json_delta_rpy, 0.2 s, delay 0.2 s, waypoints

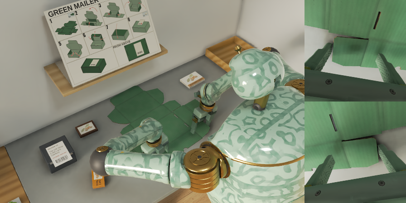R 414 -126 783, 0 18 -98, -1 -98 -18, 90. L 413 135 782, 0 -15 -99, -1 -99 15, 90. Base. Camera -270 685 1982, 56 -44 -70, -62 -78 -2

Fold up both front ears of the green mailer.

{"right": {"position": {"x": 0.5, "y": 15.4, "z": 27.2}, "rotation": {"roll": 8.4, "pitch": 0.0, "yaw": 0.0}}, "left": {"position": {"x": 0.1, "y": -14.7, "z": 26.3}, "rotation": {"roll": -8.4, "pitch": -0.1, "yaw": -0.1}, "grip": 0.83}, "base": {"forward": 0.1, "left": -0.1, "turn_left": 0.0}}
